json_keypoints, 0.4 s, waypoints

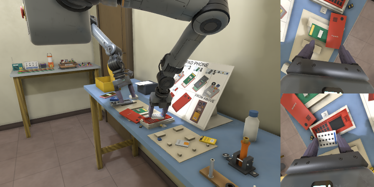R 408 -38 999, 5 36 -93, 95 -30 -7, 62. L 356 186 1029, 20 -28 -94, -96 -23 -13, 80. Base. Camera -99 -756 1382, 47 83 -30, 86 -50 -2
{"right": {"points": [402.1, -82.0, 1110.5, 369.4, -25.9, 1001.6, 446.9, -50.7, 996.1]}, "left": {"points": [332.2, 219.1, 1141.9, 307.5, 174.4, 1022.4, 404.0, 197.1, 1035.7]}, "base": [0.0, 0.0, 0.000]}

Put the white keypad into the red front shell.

{"right": {"points": [408.1, -49.9, 1098.0, 365.4, -5.5, 988.2, 441.0, -10.9, 982.9]}, "left": {"points": [332.0, 219.2, 1141.9, 307.3, 174.4, 1022.4, 403.7, 197.2, 1035.7]}, "base": [0.1, 0.0, 0.000]}
